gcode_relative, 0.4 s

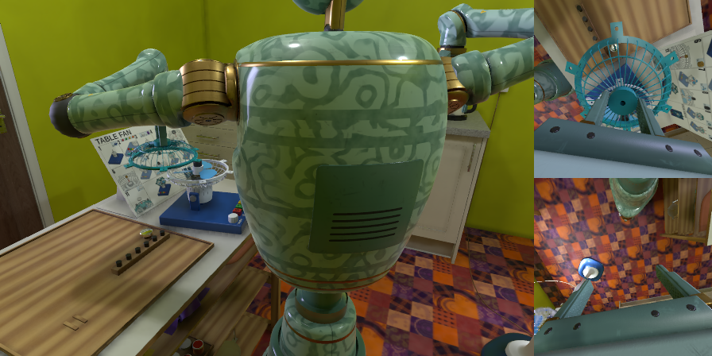R 235 -399 402, 0 0 -100, 57 82 0, 110. L 412 381 292, 0 0 -100, 96 28 0, 47. Base. Camera -605 246 573, 91 -17 -38, -18 -98 0

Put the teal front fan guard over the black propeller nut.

T2 G91 G1 X47.3 Y-73.4 Z1.7 A-0.1 B-0.1 C1.7 S37.3
